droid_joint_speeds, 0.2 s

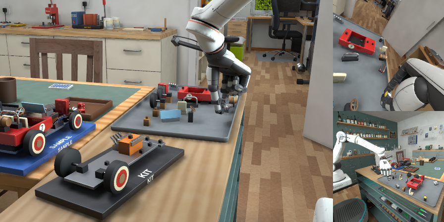R joints 43 28 93 -62 64 79, 446 -522 809, 0 0 -100, -40 -92 0, 0, tips 21 50 176, 23 79 178, 9 63 91, -14 59 81, -31 59 73. Torso joints 363. Base. Camera 270 585 1137, 29 -91 -30, -95 -31 1

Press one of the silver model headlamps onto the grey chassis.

[-0.03, -0.01, -0.02, -0.01, 0.10, 0.01, 1.00, 0.000, 0.000, 0.000, 0.000, 0.000, 0.000, 0.000, 0.007, -0.005, 0.000, 0.000, 0.000, 0.000, 0.000, 0.000, 0.000, 0.000, 0.000, 0.00]
